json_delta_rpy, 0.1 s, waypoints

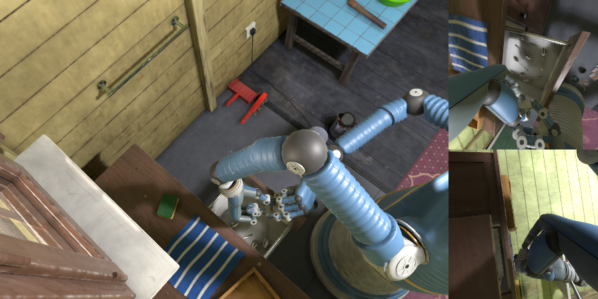R 366 457 852, 26 85 -45, -75 47 46, 26, tips 27 40 198, 27 112 200, 11 72 101, -19 69 90. L 384 486 855, -51 -70 -50, 12 -63 76, 13, tips 27 -47 197, 28 -103 199, 11 -69 108, -19 -66 95. Camera 155 736 2270, 35 -15 -93, -49 -87 -4

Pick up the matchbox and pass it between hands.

{"right": {"position": {"x": 0.2, "y": 0.0, "z": -0.2}, "rotation": {"roll": 0.1, "pitch": 0.3, "yaw": 0.0}, "grip": 0.07, "thumb": {"thumb_x": 1.0, "thumb_y": 6.0, "thumb_z": -1.0}, "index": {"index_x": 1.0, "index_y": -6.0, "index_z": -1.0}, "middle": {"middle_x": 0.1, "middle_y": -0.9, "middle_z": 0.8}, "ring": {"ring_x": 0.0, "ring_y": 0.1, "ring_z": 0.0}}, "left": {"position": {"x": 0.4, "y": 0.2, "z": 0.7}, "rotation": {"roll": 0.9, "pitch": 0.0, "yaw": -0.3}, "grip": 0.00, "thumb": {"thumb_x": 0.9, "thumb_y": -5.5, "thumb_z": -1.5}, "index": {"index_x": 1.2, "index_y": 7.0, "index_z": -1.2}, "middle": {"middle_x": 0.0, "middle_y": 0.0, "middle_z": -5.0}, "ring": {"ring_x": 0.0, "ring_y": -1.0, "ring_z": -4.0}}}
